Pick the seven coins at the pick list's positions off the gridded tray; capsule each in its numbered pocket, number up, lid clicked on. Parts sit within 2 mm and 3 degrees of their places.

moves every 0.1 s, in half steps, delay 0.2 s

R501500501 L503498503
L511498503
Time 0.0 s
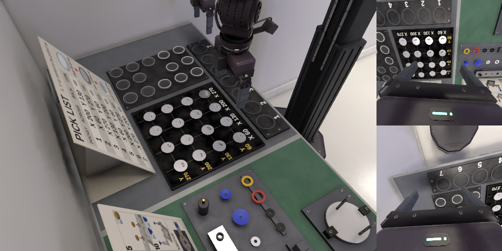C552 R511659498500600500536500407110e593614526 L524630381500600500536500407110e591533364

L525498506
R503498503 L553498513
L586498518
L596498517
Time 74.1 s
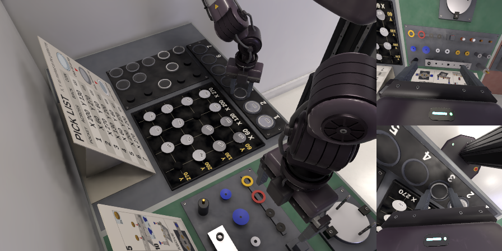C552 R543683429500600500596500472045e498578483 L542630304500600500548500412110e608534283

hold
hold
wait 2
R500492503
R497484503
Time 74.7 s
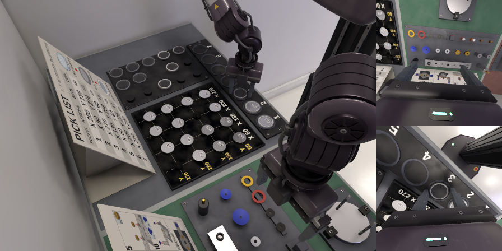C552 R543683429500600500596500472055e498578482 L542630304500600500548500412110e608534283

R484474501499504501500
R466468502500510500497
R438472501500516500500e487462521
R412478500500522500500e488456522
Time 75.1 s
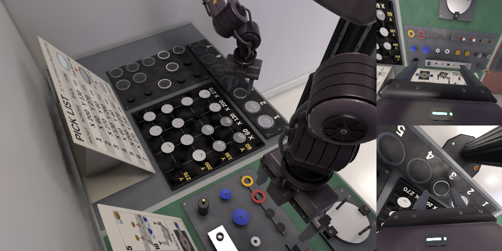C552 R540678429500600500595500469055e497576484 L542630303500600500548500412110e608534283

R407488500500522500500e494464522
R412498500500520500500e497476517
R429506500500518500500e497486508
R450512503500512500500e497494500
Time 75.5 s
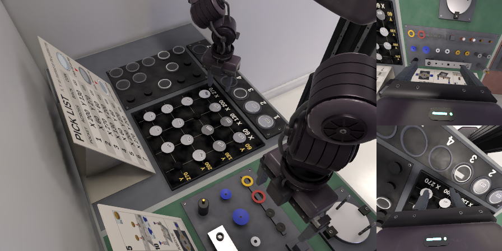C552 R521675429500600500589500455052e496568490 L542630303500600500548500412110e608534283

R473510501499506501500
R490504501499504501500
R499502501
hold
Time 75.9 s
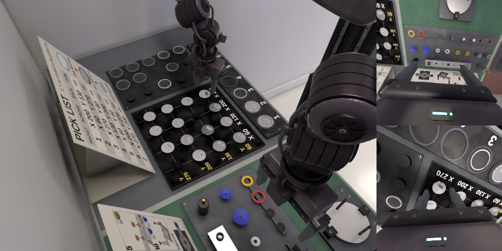C552 R511677429500600500585500448052e495566491 L542630304500600500548500412110e608534283

R501500501
hold
R501500501
R503512503
R506526503
R504528502
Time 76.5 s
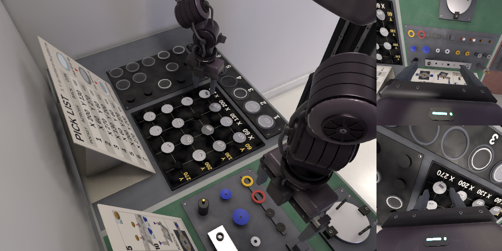C552 R511677429500600500585500447052e496566491 L542630304500600500548500412110e608534283

R501522501
R501512501
hold
R501498501500500500500
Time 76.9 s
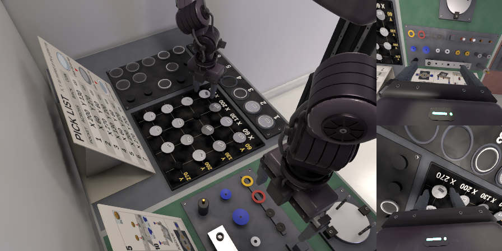C552 R512683429500600500585500447052e496569489 L542630304500600500548500412110e608534283

R503498500500500500481
hold
R501500501
hold
R501500501
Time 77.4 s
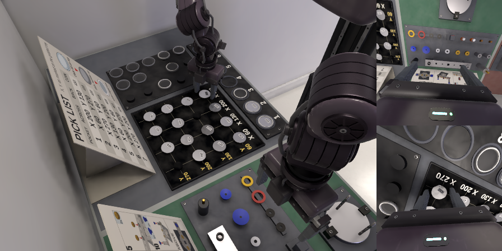C552 R512683429500600500585500447052e496569489 L542630304500600500548500412110e608534283

hold
hold
R501500501500500500493
R501500501500500500504
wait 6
R501492501
R504484502
R517474501500496500500
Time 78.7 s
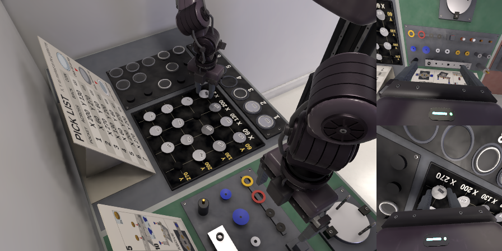C552 R512683429500600500585500447039e496569489 L542630304500600500548500412110e608534283

R535466503500490500500
R566468504500484500500
R589476504500480500500e498510486
R596488503500478500500e498520474
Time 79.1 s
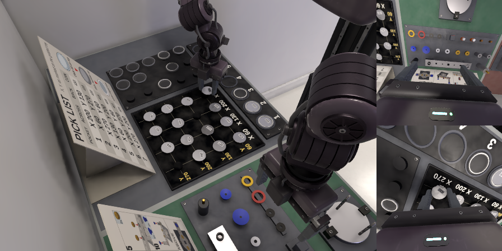C552 R516678429500600500587500451039e496568491 L542630304500600500548500412110e608534283

R589500502500478500500
R572510504500482500500
R552514503500488500500
R530512502500494500500
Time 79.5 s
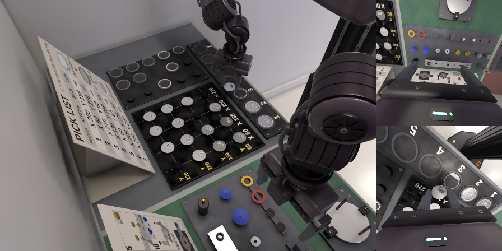C552 R535675429500600500594500465039e496572487 L542630304500600500548500412110e608534283

R514506503
R506502503
hold
hold
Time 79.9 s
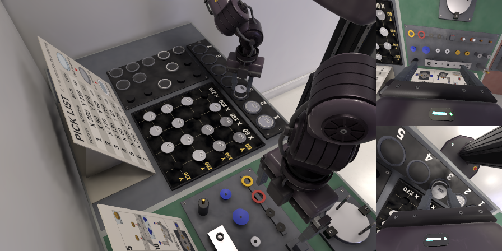C552 R543678429500600500596500471039e497576484 L542630303500600500548500412110e608534283

R501508501
R501516501
R501518501500498500500
R501514501
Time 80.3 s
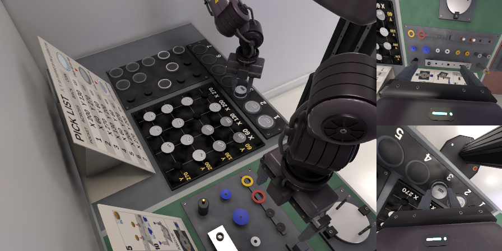C552 R543679429500600500596500471039e498577484 L542630304500600500548500412110e608534283

R501508501
hold
R501502501
R501500501500500500510
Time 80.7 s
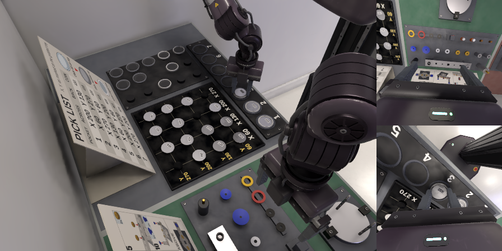C552 R543682429500600500596500471039e498578483 L542630304500600500548500412110e608534283

hold
hold
hold
hold
hold
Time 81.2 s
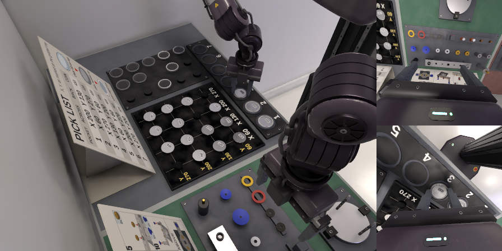C552 R543682429500600500596500472048e498578483 L542630303500600500548500412110e608534283

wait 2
R500494503
R497484503
R486476505e491480508
R469470510500500500515e489468518
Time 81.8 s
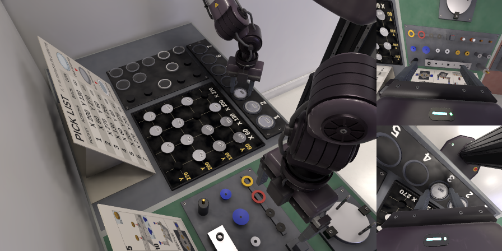C552 R543681429500600500596500471049e498578484 L542630303500600500548500412110e608534283

R439474516e490454534
R413480521
R397490525
R393496526
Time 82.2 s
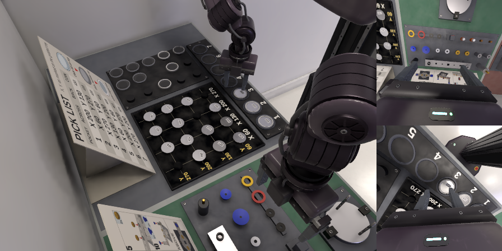C552 R535676431500600500596500471049e496571488 L542630303500600500548500412110e608534283

R394498525
R394498525
R393498523
R392498525e494478503
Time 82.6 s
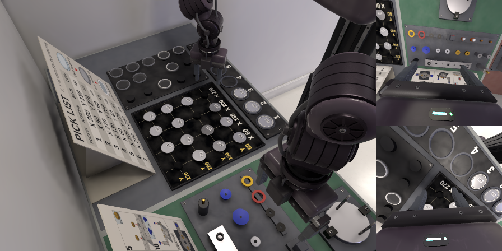C552 R511674437500600500596500471064e498561497 L542630304500600500548500412110e608534283

R393498526
R394498525
R394500525
R396500523
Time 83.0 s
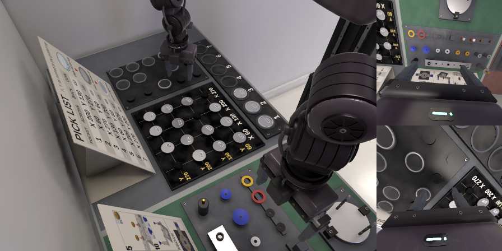C552 R487674442500600500596500472064e497556499 L542630304500600500548500412110e608534283

R405500521
R416500518
R434504515
R454506510
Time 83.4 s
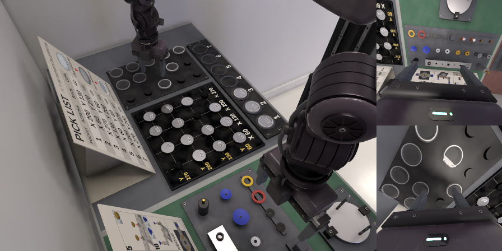C552 R464674448500600500596500471064e495556496 L542630304500600500548500412110e608534283

R476506506
R490504504e493500484
hold
R501498501
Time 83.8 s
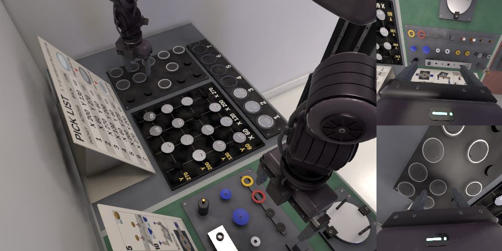C552 R452676450500600500596500471064e493558491 L542630304500600500548500412110e608534283

hold
hold
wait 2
R503498500
hold
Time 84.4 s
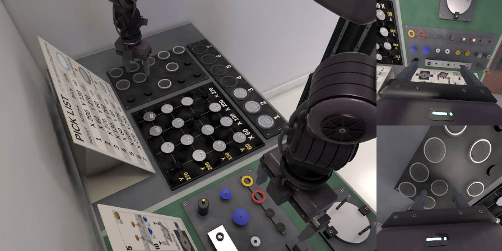C552 R452676451500600500596500471064e492557490 L542630304500600500548500412110e608534283

hold
R503512500
R503524500
R503526500
R501520499
R504512502
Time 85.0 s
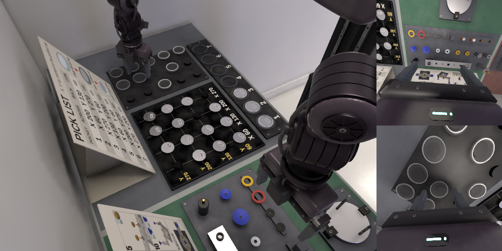C552 R452680451500600500596500471064e492559489 L542630304500600500548500412110e608534283

hold
hold
R501498499499500501478
hold
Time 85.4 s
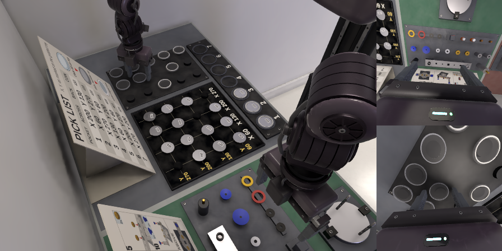C552 R452682451500600500596500471064e492561488 L542630304500600500548500412110e608534283

R501500501500500500500
hold
hold
hold
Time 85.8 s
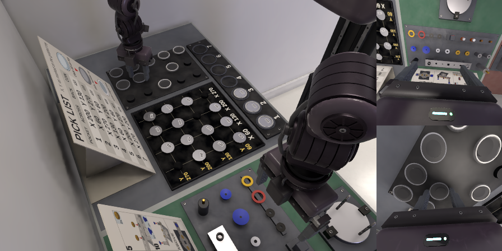C552 R452682450500600500596500471050e492561488 L542630304500600500548500412110e608534283

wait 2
R503492500
R506482500
R517472498
R537468493
R567470487
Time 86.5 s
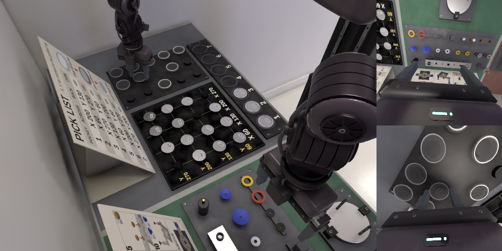C552 R452681450500600500596500471050e492560489 L542630304500600500548500412110e608534283

R591476480
R605486478
R610494477e508498514
R610498477e504504504
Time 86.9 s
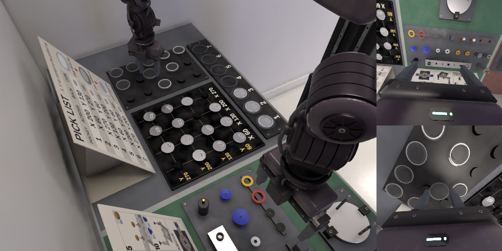C552 R466675447499600500596500471050e496556496 L542630304500600500548500412110e608534283

R608500475e501508499
R610500477
R610498477
R611500478
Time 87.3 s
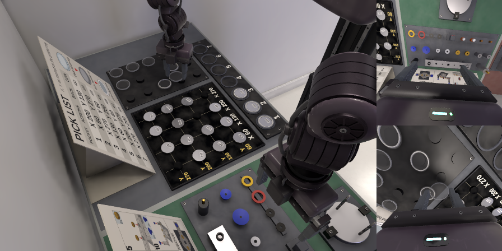C552 R490674442500600500596500471050e497557499 L542630304500600500548500412110e608534283

R610500477
R610500477
R607500477e491538459
R598502479e492540453
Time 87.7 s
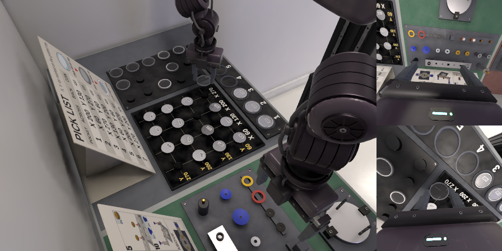C552 R514674436500600500596500471050e497562497 L542630304500600500548500412110e608534283

R588506480
R570512487
R550514492
R528512495
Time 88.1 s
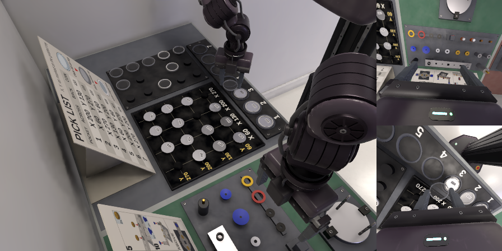C552 R536675430500600500596500471050e496571488 L542630303500600500548500412110e608534283

R513506499
hold
hold
hold
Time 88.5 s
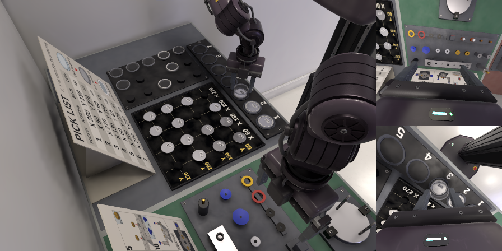C552 R543677429500600500596500471050e497576483 L542630303500600500548500412110e608534283

R501500501
hold
R500502503
hold
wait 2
